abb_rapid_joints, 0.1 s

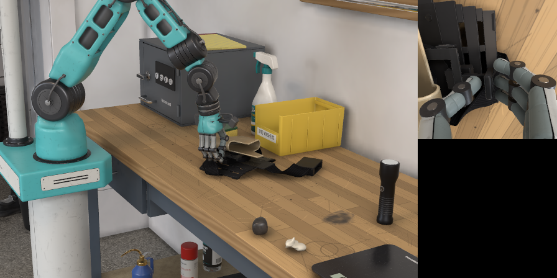R joints 43 29 119 -6 21 117, 367 -288 56, 19 -5 -98, -91 -39 -16, 13, tips 0 -14 121, 19 14 123, 0 13 123, -19 14 123. Camera -537 -1848 667, 47 83 -30, 87 -49 1
MoveAbsJ [43.5,29.3,119.2,-5.9,21.4,116.6], vmax, fine, tool0;
g_MoveTo 12.8;
Set_thumb [0.0,-14.2,121.0];
Set_index [19.3,13.8,123.0];
Set_middle [0.0,13.5,123.1];
Set_ring [-19.3,13.7,123.2];

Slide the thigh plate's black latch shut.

MoveAbsJ [42.7,31.0,119.2,-5.5,20.0,117.1], vmax, fine, tool0;
g_MoveTo 13.5;
Set_thumb [0.0,-15.0,121.6];
Set_index [19.3,13.7,123.1];
Set_middle [0.0,13.9,122.6];
Set_ring [-19.3,13.8,123.2];
